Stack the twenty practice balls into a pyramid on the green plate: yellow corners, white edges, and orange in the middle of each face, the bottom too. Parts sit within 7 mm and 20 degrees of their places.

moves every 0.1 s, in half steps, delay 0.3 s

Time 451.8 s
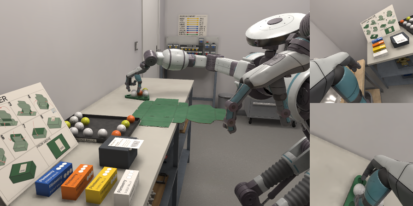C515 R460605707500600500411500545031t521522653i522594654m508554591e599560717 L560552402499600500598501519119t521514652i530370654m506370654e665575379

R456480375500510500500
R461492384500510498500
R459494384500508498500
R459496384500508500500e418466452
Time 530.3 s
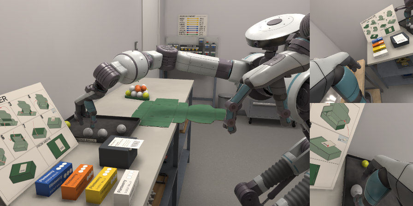C515 R423604535500600500419500559031t521523653i521593655m509554593e512540613 L559552402499600500598501519119t521514652i530370654m506370654e665575379

R500512500t500511500i501490500
Rt500502500i500498500
Rt501504499i501495499m500500497
R498502500t501508498i501490498m500499496
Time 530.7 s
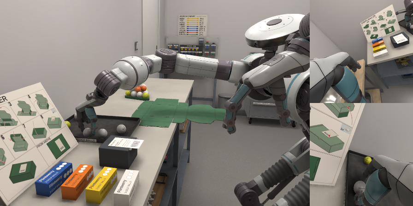C515 R424612535500600500419500559024t521528653i522589655m509554593e512545614 L559553402499600500598501519119t521514652i530370654m506370654e665575379

R498488500t501509498i501490498
R501472506t501511498i502488498m500500496e503482506
R509456529500496500500m500500496e509472535
R519450558500492500500t501511498m500500496e516466570
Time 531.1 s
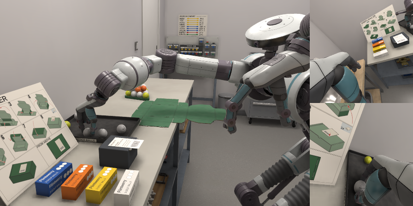C515 R424612535500600500419500559021t521529653i522587655m509554590e512545614 L560552402499600500598501519119t521514652i530370654m506370654e665575379

R528456587500486500500m500500496e524472605
R532464604500480500500e534478626
R534470612500478500500m500500496e542484633
R537478614500478498500e550494633
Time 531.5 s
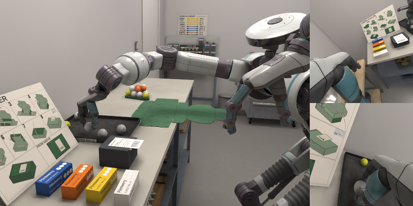C515 R425605540500600500417500556021t521529653i523586655m509554585e513540620 L559553401499600500598501519119t521514652i530370654m506370654e665575379

R536478612498480498500e554496626
R537486614500480498500m500501498e559504620
R535484614500480498500e567506619
R535486614500478498500e570510611
